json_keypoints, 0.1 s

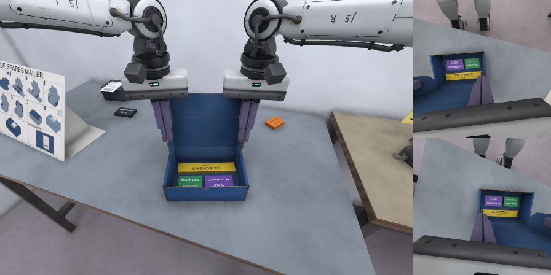R 499 -99 985, -4 2 -100, 8 100 2, 2. L 498 103 987, -4 -1 -100, -8 100 -1, 2. Base. Head 0 42. Camera 153 0 1291, 74 0 -67, 0 -100 0
{"right": {"points": [503.8, -101.1, 1105.4, 498.6, -109.8, 985.3, 500.3, -88.1, 985.6]}, "left": {"points": [503.0, 104.2, 1106.8, 497.6, 113.4, 986.8, 499.4, 91.7, 987.0]}, "base": [0.0, 0.0, 0.000], "head": [-0.002, 0.733]}

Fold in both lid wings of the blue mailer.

{"right": {"points": [464.8, -101.0, 1091.2, 480.5, -109.1, 972.1, 482.2, -88.8, 972.6]}, "left": {"points": [463.9, 105.2, 1091.5, 480.4, 113.8, 972.5, 482.2, 93.4, 973.0]}, "base": [-0.2, 0.0, 0.000]}
